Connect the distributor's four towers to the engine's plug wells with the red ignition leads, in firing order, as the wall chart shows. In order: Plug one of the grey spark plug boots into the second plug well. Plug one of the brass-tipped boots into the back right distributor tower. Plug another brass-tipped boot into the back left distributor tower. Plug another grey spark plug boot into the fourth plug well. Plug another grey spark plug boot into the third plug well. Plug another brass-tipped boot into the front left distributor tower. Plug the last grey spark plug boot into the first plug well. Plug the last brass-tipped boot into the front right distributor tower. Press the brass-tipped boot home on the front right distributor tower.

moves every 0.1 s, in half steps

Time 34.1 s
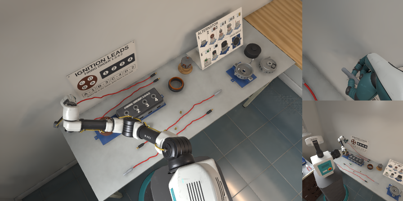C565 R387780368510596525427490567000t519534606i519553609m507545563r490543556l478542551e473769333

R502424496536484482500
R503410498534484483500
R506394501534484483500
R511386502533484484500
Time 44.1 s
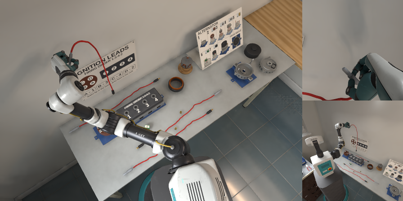C565 R416682381521536591404489527000t519534606i519553609m507545563r490543556l478542551e453737327

hold
hold
hold
hold
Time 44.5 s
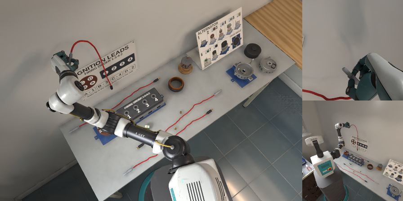C565 R416682381521536591404489527000t519534606i519553609m507545563r490543556l478542551e453737327

hold
hold
B499500498
B496500489
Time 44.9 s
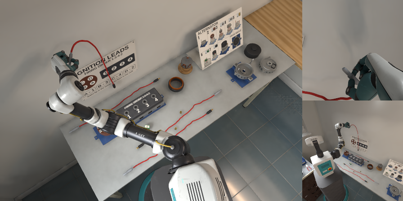C565 R416682382521536591404489527000t519534606i519553609m507545563r490543556l478542551e453737327

B491500477
B486500465
B482500454
B478500443
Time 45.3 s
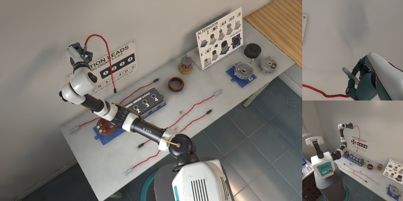C565 R434682394530536588407489536000t519534606i519553609m507545563r490543556l478542551e466737337

B475501434
B472501428
B470501423
R503496493500500500500 B469501420
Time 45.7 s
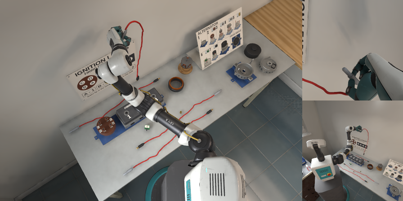C565 R477682415547536581416489554000t519534606i519553609m507545563r490543556l478542551e496737352

B469501419
B470501420
B471501424
B472501428
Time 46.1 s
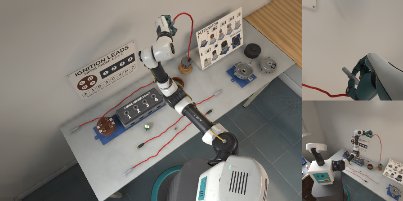C565 R529682428564536567431489572000t519534606i519553609m507545563r490543556l478542551e533737362

B475501436
R500494496 B479501445
B483500456
B487500467
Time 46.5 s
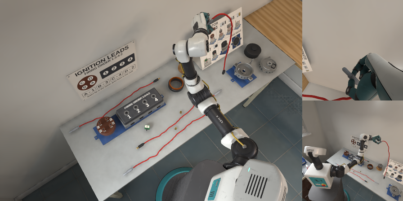C565 R568682428574536556444489582000t519534606i519553609m507545563r490543556l478542551e561737363

B492500478
hold
hold
hold
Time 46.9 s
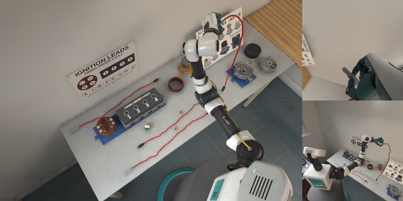C565 R577682428577536553447489584000t519534606i519553609m507545563r490543556l478542551e567737363

B500500500
hold
hold
R506494494
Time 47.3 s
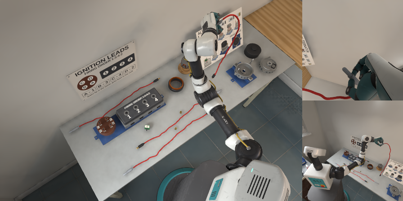C565 R576682428577536553447489584000t519534606i519553609m507545563r490543556l478542551e568737363

hold
hold
hold
hold
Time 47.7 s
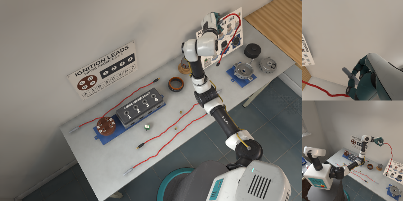C565 R576682428577536553447489584000t518534606i519553609m507545563r490543556l478542551e567737363

hold
hold
hold
hold
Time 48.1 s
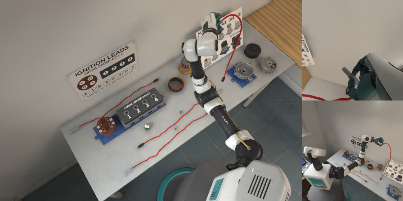C565 R576682428577536553447489584000t518534606i519553609m507545563r490543556l478542551e567737363

hold
hold
hold
hold
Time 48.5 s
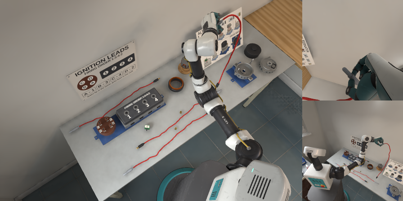C565 R576682428577536553447489584000t518534606i519553609m507545563r490543556l478542551e567737363

hold
hold
hold
hold
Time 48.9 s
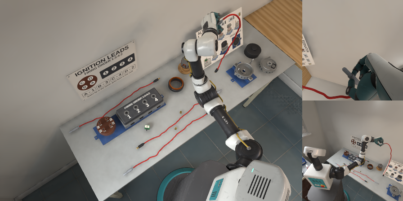C565 R576682428577536553447489584000t518534606i519553609m507545563r490543556l478542551e567737363

hold
hold
hold
hold
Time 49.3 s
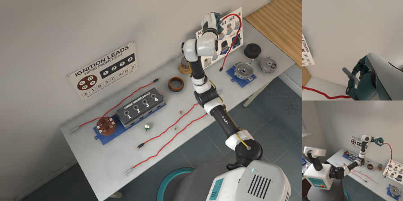C565 R576682428577536553447489584000t518534606i519553609m507545563r490543556l478542551e567737363

hold
hold
hold
hold
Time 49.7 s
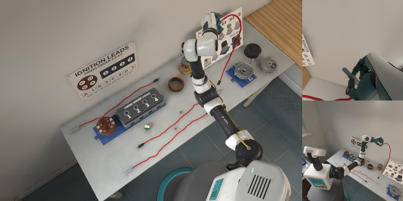C565 R576682428577536553447489584000t518534606i519553609m507545563r490543556l478542551e567737363

hold
hold
hold
hold
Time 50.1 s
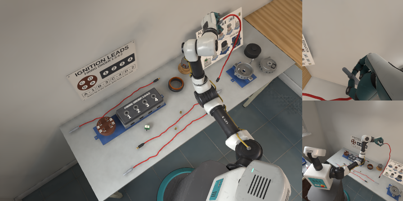C565 R576682428577536553447489584000t518534606i519553609m507545563r490543556l478542551e567737363

hold
hold
R495506503
R486518511499498498500
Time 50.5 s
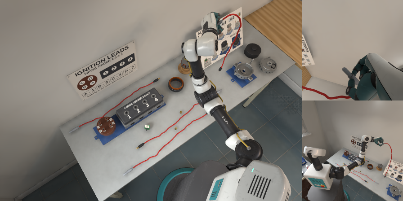C565 R576682429577536553447489584000t518534606i519553609m507545563r490543556l478542551e568737363

R481530519
R479536523499498498500
R476544522
R468552518499496498500
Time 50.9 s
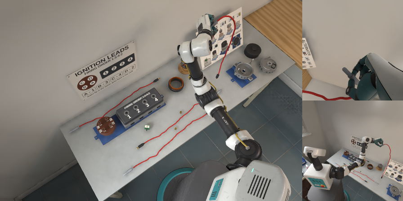C565 R572690434577536553446491584000t518534606i519553609m507545563r490543556l478542551e569742363

R461560506
R452566495
R442568482
R431570473501502497500
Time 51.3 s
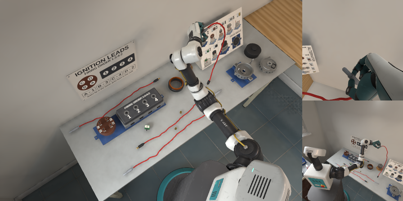C565 R563703434576536554445491583000t518534606i519553609m507545563r490543556l478542551e569751359

R421568465500504496500
R413568460501504494500
R410562455502504492500
R410556451504502491500
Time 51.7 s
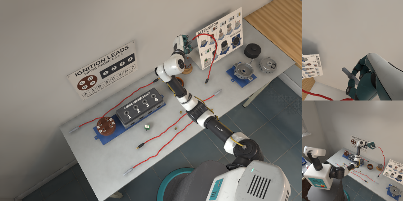C565 R546717427578533553446493584000t518534606i519553609m507545563r490543556l478542551e559760349

R410552448504502488500
R409554446504500488500
R411556445504500488500
R413558444504500488500
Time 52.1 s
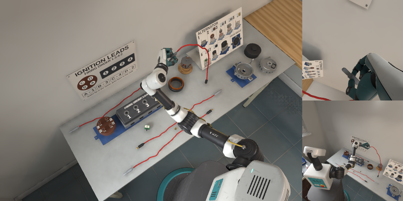C565 R528728418581525553447495584000t518534606i519553609m507545563r490543556l478542551e548765336

R414562443506498487500
R418566445507498489500
R421572446505496490500
R426576447505496490500
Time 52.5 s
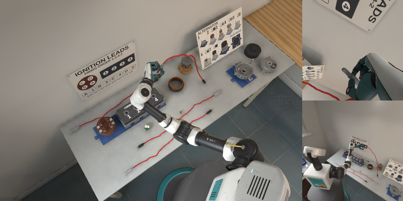C565 R512741407582517555445496583000t518534606i519553609m507545563r490543556l478542551e543769324

R431580447505494490500
R434582447506492491500
R436584448506488491500
R439586449506484491500
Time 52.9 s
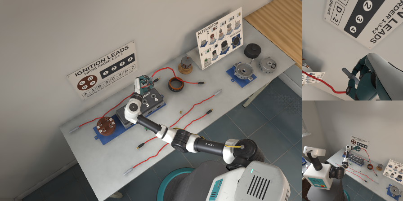C565 R498758398580509560441496580000t518534606i519553609m507545563r490543556l478542551e540772315

R441588452503478493500
R443590458501474494500
R448590469498468497500
R454590479496464498500
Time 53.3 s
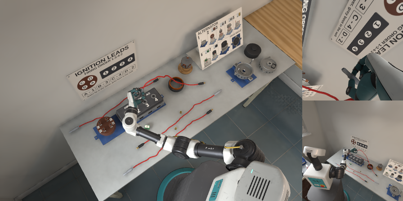C565 R486776390569506572428498569000t518534606i519553609m507545563r490543556l478542551e541776307

R464580492496462500500
R472566501494464502500
R478554507492466503500
R482552505493470504500
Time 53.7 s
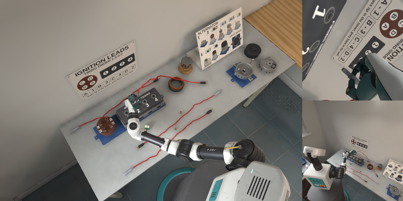C565 R479790391550509586413500550000t518534606i519553609m507545563r490543556l478542551e547782305

R487556501495474503500
R489558498495478503500
R493554497496484500500
R496546498498490501500
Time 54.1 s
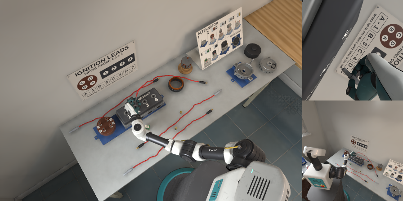C565 R476802391536514592407500536000t518534606i519553609m507545563r490543556l478542551e552786306

R499526498
R501510497
Ri505477482
hold
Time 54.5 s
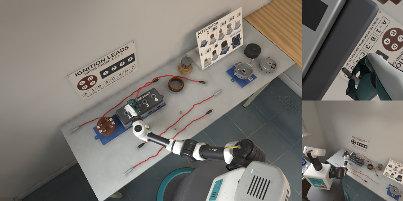C565 R475806391534514593406500535001t518534606i519554610m507545563r490543556l478542551e553786307

R501494497
hold
hold
R502494499
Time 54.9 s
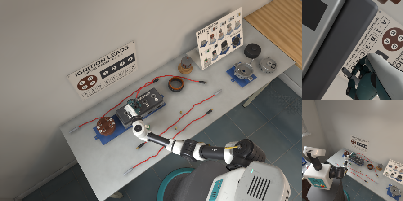C565 R475806391534514593406500535002t518533607i519555611m507545563r490543556l478542551e553786307

hold
R502494499500500500500
hold
hold
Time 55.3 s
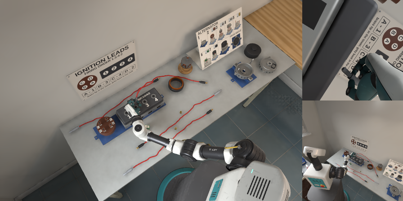C565 R475806392534514593406500535003t518533607i519556611m507545563r490543556l478542551e553786307

Ri506475479
hold
R503502493
R505506492
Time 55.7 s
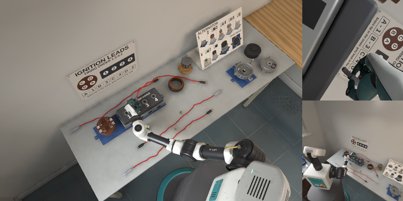C565 R475806392534514593406500535003t518532607i518556611m507545563r490543556l478542551e553786307

R504506491
hold
hold
hold
hold
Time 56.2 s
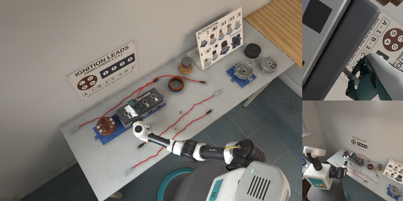C565 R476807391534514593406500535003t518532607i518556611m507545563r490543556l478542551e553786306

hold
R503496498
Rt500517490i506474478
hold
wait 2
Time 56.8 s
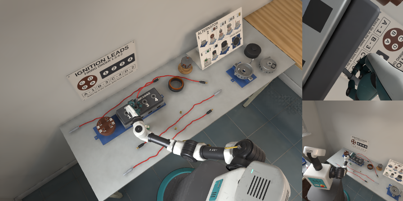C565 R476807391534514593406500535003t517532607i519556611m507545563r490543556l478542551e553787306

hold
R498500494
R497504492
R497508492
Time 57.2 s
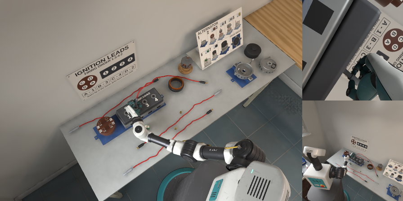C565 R476808390534514593406500535003t517532607i519556611m507545563r490543556l478542551e553786306

R500506496
R500504493
R498498489
R498498485
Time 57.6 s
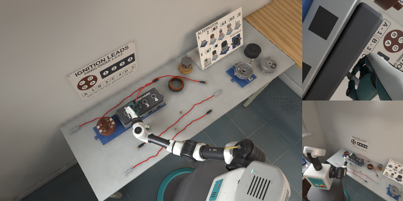C565 R475810389534514593406500535003t517532607i519556611m507545563r490543556l478542551e553786306

R497496483
R495496482t502517491
R494498480
R497500483
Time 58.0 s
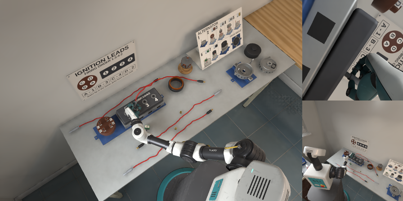C565 R475809388535513593406500535004t517532608i518556611m507545563r490543556l478542551e552786305

hold
hold
R500504493488500503500t502519489i506473476
R500508493476500508500t503519488i507473475
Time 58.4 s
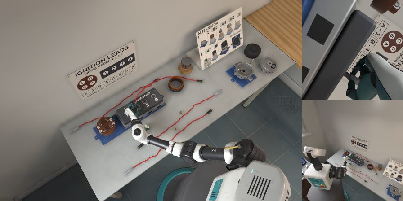C565 R475809387535515593406500535004t517532608i518556611m507545563r490543556l478542551e552786304

R499512491469498510500
R499518487469498510500
R499528484478498507500
R498538482488500503500
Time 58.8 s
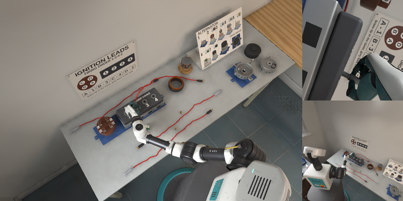C565 R474812387532533589406499535002t516533607i519554609m507545563r490543556l478542551e552786303

R500540488i506475479
R500538493
R501548494t504519488i506476482
R502554496
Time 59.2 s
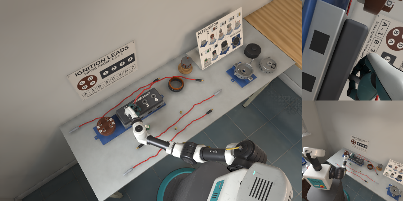C565 R474816386532534588406498535002t516533607i518555610m507545563r490543556l478542551e552786304

R501542494
R500536493
hold
R500532496
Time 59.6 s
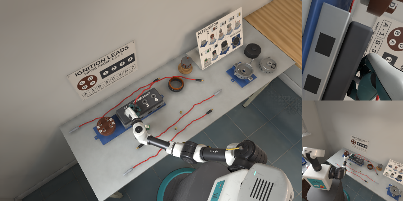C565 R474817386532534588406498535003t515532607i518556611m507545563r490543556l478542551e551786305

R500520496i506474479
R501506497
R501494497
R501486494498500497500
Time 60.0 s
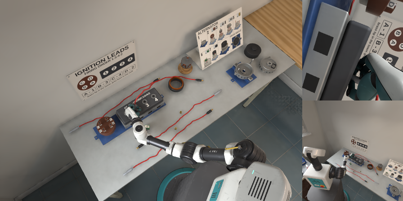C565 R474816386532535588406499535003t517532608i518556611m507545563r490543556l478542551e552786304

R501486494
hold
hold
R500494496t501516490i504479485
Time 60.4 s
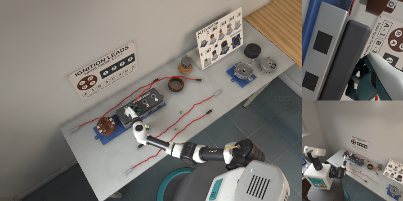C565 R474816386532535588406500534004t518532608i519556611m507545563r490543556l478542551e552787303

R500500496t500506497i501492496
Rt500499500i500501500
Rt500496501i500502500
R497498495t500495500i500504499
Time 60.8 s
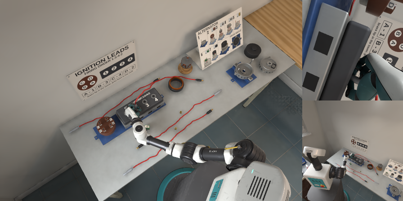C565 R474816386532535588406500535008t518529609i518559612m507545563r490543556l478542551e552787303

R497496492t499487499i498516496m500499505r500498504l500498504
R496492486t499489497i499514496m500498507r500499503l500499503
R496488479t499496498i499508498m500499508r500498507l501498506
R490484466t500504499m499500506r500499504l501499503
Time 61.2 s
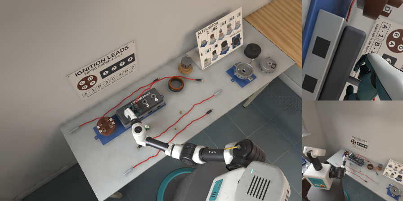C565 R473815383532535588406500535023t516519607i517572608m507543570r490541561l478540555e552786302

R489480460i500498500m499500504r500500504l500500502
R492484469m500500503r500500502l500500502
Rr500500502
Rr500500502l501499503
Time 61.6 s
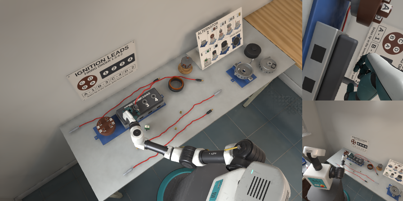C565 R472813379532535588406500535018t517524607i517571608m506544574r490541564l478539558e551787298

Rr500500502l500500502
Rr500499501l500500501
R496478493r500499501
R490446488503500501500
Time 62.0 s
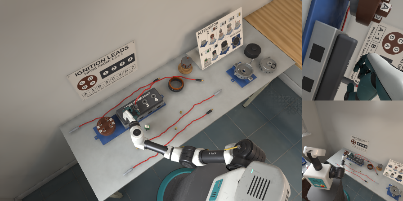C565 R471811379532535588406500535018t517524607i517570608m507544574r490540566l478539559e551786298

R486412485503502501500
R487392487503504501500
R490382488503504501500
R493376493
